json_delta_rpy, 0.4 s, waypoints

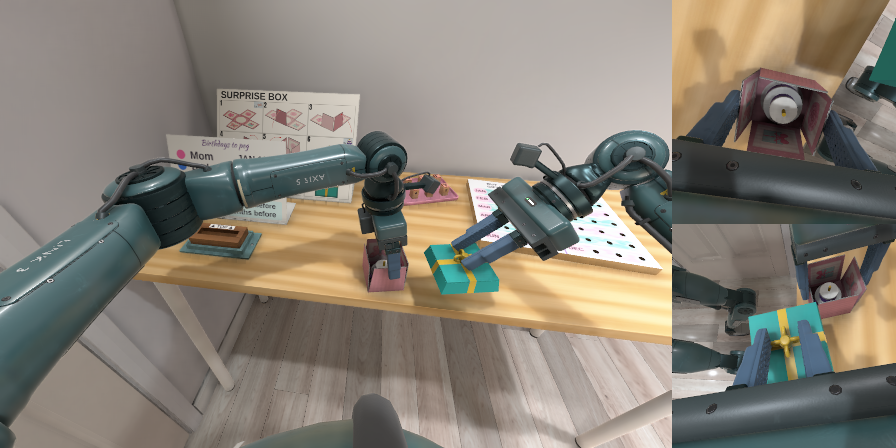R 432 -153 150, -12 69 -71, 98 18 1, 29. L 497 -46 65, 2 -17 -98, -98 -19 1, 83. Base. Camera 114 10 453, 76 9 -64, 12 -99 0

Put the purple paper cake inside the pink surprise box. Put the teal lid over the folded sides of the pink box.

{"right": {"position": {"x": 0.3, "y": 0.2, "z": 0.1}, "grip": 0.26}, "left": {"position": {"x": 0.0, "y": 0.5, "z": 0.5}, "rotation": {"roll": -0.1, "pitch": 0.0, "yaw": -0.1}, "grip": 0.70}, "base": {"forward": -0.1, "left": -0.2, "turn_left": 0.0}}
